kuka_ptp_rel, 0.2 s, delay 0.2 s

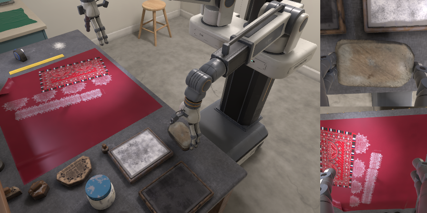R joints 14 106 237 0 -106 -104, 665 -321 295, 0 0 -100, 0 100 0, 126, tips 0 -75 146, 12 74 147, -12 74 147. L joints 4 84 95 2 -73 81, 608 201 68, 19 -2 -98, -9 -100 0, 122, tips 0 74 146, 12 -66 147, -12 -65 147. Torso joints 612. Camera 1024 594 778, -44 -56 -70, -78 62 -1

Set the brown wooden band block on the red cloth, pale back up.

L: PTP_REL {A1 -4.83, A2 0.44, A3 10.0, A4 -0.94, A5 -0.28, A6 5.57}
L: GRIP(107.3)
